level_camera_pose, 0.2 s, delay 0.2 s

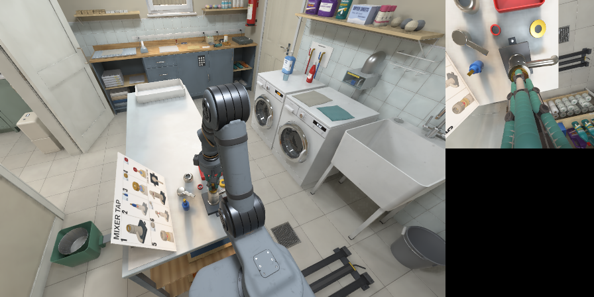R -46 684 475, 0 100 0, 63 0 77, 21. Base. Camera 1696, 0 69 73, 100 0 0
R489671369500600500563500577021 B500500500

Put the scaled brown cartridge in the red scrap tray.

R489661369500600501563500577013
